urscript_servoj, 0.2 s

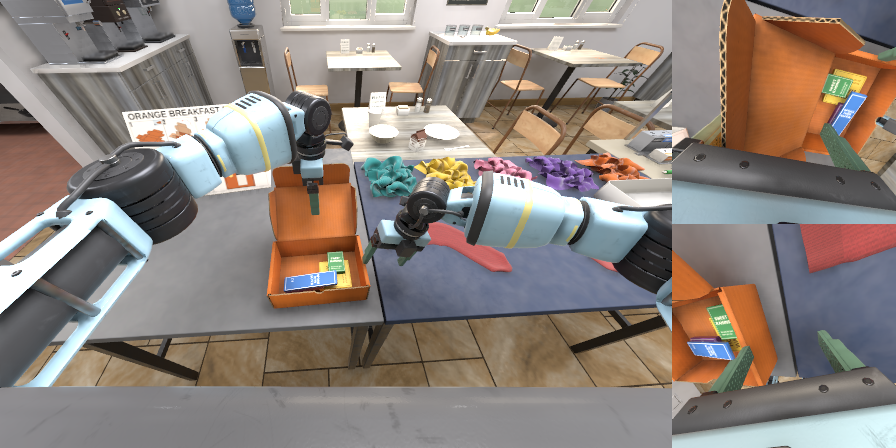R joints 101 38 -96 99 -92 67 -126, 485 -124 75, -2 26 -97, 10 -96 -26, 91. L joints 108 4 -85 48 85 -92 -41, 622 57 174, -1 0 -100, -100 -9 1, 108. Torso joints 453. Base. Head 0 48. Camera 165 0 566, 67 0 -74, 0 -100 0
servoj([1.7590, 0.6573, -1.6713, 1.7296, -1.5973, 1.1682, -2.1927]) # right
rq_move(45) # right
servoj([1.8880, 0.0732, -1.4846, 0.8391, 1.4858, -1.6118, -0.7219]) # left
rq_move(5) # left
set_torso([0.453])
set_base([0.000, 0.000, 0.0000])
set_head([0.0009, 0.8370])

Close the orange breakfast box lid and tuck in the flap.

servoj([1.7577, 0.6494, -1.6817, 1.7263, -1.6115, 1.1735, -2.1830]) # right
rq_move(46) # right
servoj([1.8940, 0.1276, -1.4711, 0.9825, 1.4903, -1.6353, -0.6336]) # left
set_base([0.000, 0.000, 0.0001])
set_head([0.0032, 0.8354])
